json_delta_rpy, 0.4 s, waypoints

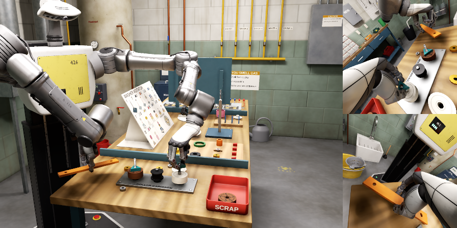R 425 -80 854, 0 0 -100, -98 20 0, 23, tips 15 31 134, 26 69 135, 7 70 135, -11 47 60. L 667 146 870, 0 0 -100, -5 100 0, 19, tips 16 -33 133, 25 -69 135, 7 -68 135, -11 -46 60. Base. Camera 1366 -557 1324, -70 67 -26, 69 72 -1

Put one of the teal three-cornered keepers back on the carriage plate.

{"right": {"position": {"x": 0.1, "y": 0.7, "z": 0.4}, "grip": 0.08, "thumb": {"thumb_x": -2.0, "thumb_y": 19.1, "thumb_z": -6.0}, "index": {"index_x": -1.6, "index_y": -10.2, "index_z": -3.1}, "middle": {"middle_x": -0.8, "middle_y": -8.1, "middle_z": -3.0}, "ring": {"ring_x": 0.0, "ring_y": -0.7, "ring_z": 0.3}}, "left": {"position": {"x": -0.2, "y": -0.1, "z": -27.5}, "rotation": {"roll": 0.0, "pitch": -0.1, "yaw": 0.0}, "grip": 0.05, "thumb": {"thumb_x": 0.0, "thumb_y": -9.2, "thumb_z": -2.6}, "index": {"index_x": -1.0, "index_y": 5.2, "index_z": -1.4}, "middle": {"middle_x": 0.0, "middle_y": 4.2, "middle_z": -1.4}, "ring": {"ring_x": 0.1, "ring_y": 1.7, "ring_z": 1.4}}, "base": {"forward": 0.2, "left": 0.0, "turn_left": 0.0}}
